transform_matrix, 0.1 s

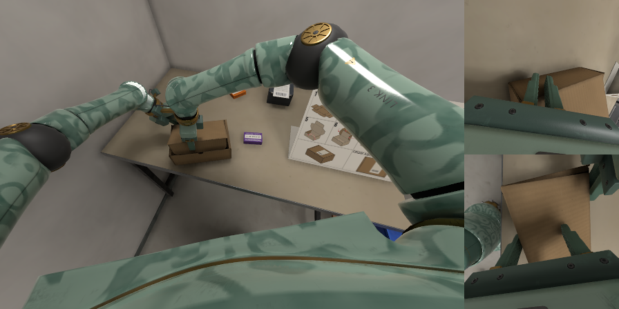R 506 74 894, 14 10 -98, 99 -4 14, 70. L 631 119 841, 9 -53 -84, -25 -83 50, 12. Base. Camera 136 -12 1350, 51 -9 -85, -17 -98 0
right matrix: 0.022 0.990 0.140 0.506 0.994 -0.036 0.104 0.074 0.108 0.137 -0.985 0.894; gripper: 0.070
left matrix: 0.963 -0.255 0.093 0.631 -0.168 -0.829 -0.533 0.119 0.213 0.498 -0.841 0.841; gripper: 0.012
base: 0.000 0.000 0.000

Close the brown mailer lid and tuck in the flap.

right matrix: 0.017 0.995 0.095 0.502 0.994 -0.027 0.108 0.074 0.111 0.093 -0.990 0.886; gripper: 0.091
left matrix: 0.963 -0.255 0.091 0.631 -0.169 -0.829 -0.533 0.120 0.211 0.498 -0.841 0.840
